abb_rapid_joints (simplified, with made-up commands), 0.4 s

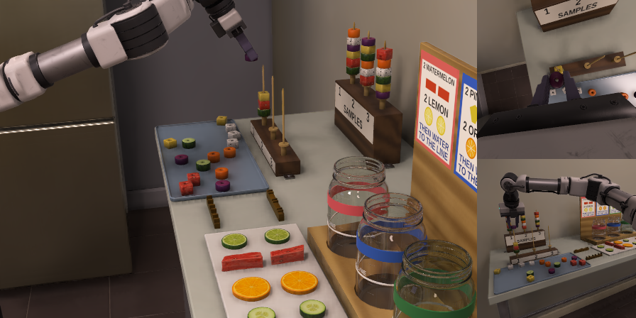R joints 3 109 -86 83 -100 85 69, 772 393 221, 49 11 -86, 22 -97 0, 27. Torso joints 623. Base. Camera 839 -1265 643, -6 92 -39, 100 5 -4
MoveAbsJ [2.8,109.0,-85.7,83.2,-99.6,85.1,68.8], v10, fine, tool0;
g_MoveTo 27.0;
Set_torso [623.4];
Set_base [0.0,0.0,0.0];

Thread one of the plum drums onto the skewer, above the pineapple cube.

MoveAbsJ [0.9,108.0,-86.9,77.9,-100.3,83.7,65.4], v80, fine, tool0;
g_MoveTo 24.8;
Set_base [-0.2,0.0,0.0];
